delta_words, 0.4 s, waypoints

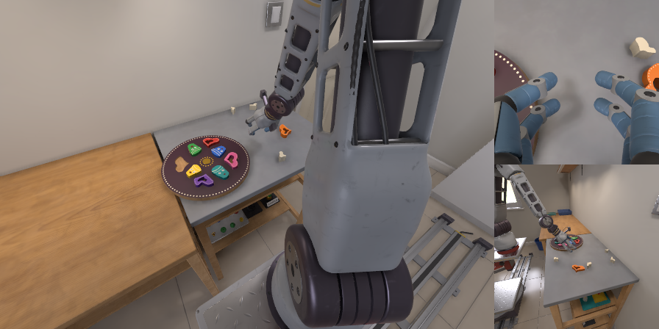R 47 431 632, -24 78 58, 93 0 38, 43, tips 18 -29 146, 18 29 147, -18 30 146, -18 -29 146. Camera 517, 0 72 70, 100 0 0

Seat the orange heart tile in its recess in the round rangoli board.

R right 124 down 21 away 92 tipaway 1 cw 1 open 1i500499500m500500500r500500500
